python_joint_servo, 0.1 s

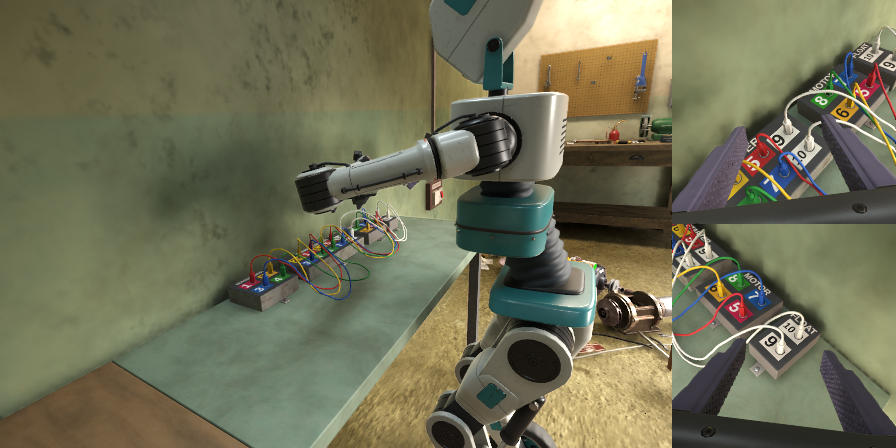R joints 89 92 -95 87 -48 53 -62, 503 -475 186, 57 48 -66, 64 -77 0, 80. L joints 76 28 -87 111 -147 53 58, 546 -61 177, 63 -53 -57, -64 -77 0, 80. Torso joints 330. Base. Camera -111 942 450, 55 -79 -27, -83 -56 -7
right.servo_j([1.546, 1.603, -1.663, 1.514, -0.839, 0.923, -1.079])
right.gripper.move(0.080)
left.servo_j([1.320, 0.492, -1.523, 1.935, -2.568, 0.924, 1.005])
left.gripper.move(0.080)
torso.move(0.330)
base.move(0.000, 0.000, 0.000)

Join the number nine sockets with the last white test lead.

finish()
